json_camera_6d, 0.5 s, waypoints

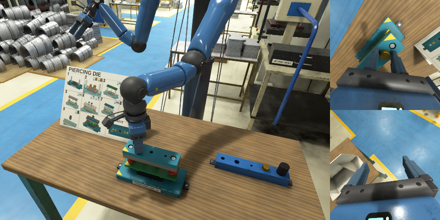R -515 -433 1113, -59 80 4, -60 -47 65, 94. L -96 124 687, -2 82 58, -26 -56 79, 35. Base. Camera 650, 3 -82 -57
{"right": {"position": [-0.515, -0.433, 1.113], "rotation": [-0.539, -0.363, -0.760, -0.597, -0.472, 0.649], "gripper": 0.094}, "left": {"position": [-0.096, 0.124, 0.687], "rotation": [-0.965, 0.134, -0.228, -0.263, -0.560, 0.786], "gripper": 0.035}, "base": [0.000, 0.000, 0.000]}

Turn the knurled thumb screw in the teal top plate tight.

{"right": {"position": [-0.514, -0.433, 1.113], "rotation": [-0.539, -0.363, -0.760, -0.597, -0.472, 0.649], "gripper": 0.094}, "left": {"position": [-0.095, 0.125, 0.687], "rotation": [-0.970, 0.121, -0.213, -0.243, -0.561, 0.791], "gripper": 0.000}, "base": [0.000, 0.000, 0.000]}
